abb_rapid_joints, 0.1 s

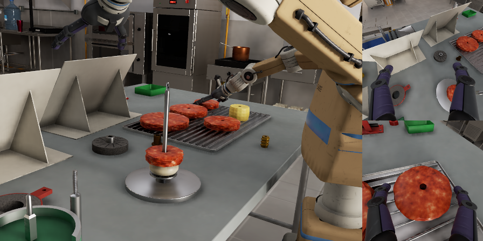R joints 80 64 -110 52 -13 -12 -153, 553 -730 877, 68 -46 -58, -56 -83 0, 126, tips 0 -78 144, 0 77 145. L joints 130 41 -109 79 -46 22 -164, 600 226 1198, 62 -49 -61, -62 -78 0, 126, tips 0 75 146, 0 -74 147. Torso joints 469. Base. Camera 159 936 1267, 29 -92 -27, -95 -31 6
T_ROB_R: MoveAbsJ [80.5,64.3,-110.5,52.5,-13.4,-12.4,-153.0], vmax, fine, tool0;
T_ROB_R: g_MoveTo 126.1;
T_ROB_R: Set_thumb [0.0,-77.6,143.9];
T_ROB_R: Set_index [0.0,76.6,144.8];
T_ROB_L: MoveAbsJ [129.6,40.9,-108.6,78.5,-46.1,21.5,-164.1], vmax, fine, tool0;
T_ROB_L: g_MoveTo 126.1;
T_ROB_L: Set_thumb [0.0,74.6,146.0];
T_ROB_L: Set_index [0.0,-74.0,146.6];
Set_torso [468.6];
Set_base [0.0,0.0,0.0];

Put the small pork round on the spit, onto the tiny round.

T_ROB_R: g_MoveTo 118.7;
T_ROB_R: Set_thumb [0.0,-64.6,145.9];
T_ROB_R: Set_index [0.0,66.6,146.8];
Set_base [0.2,-0.2,0.0];
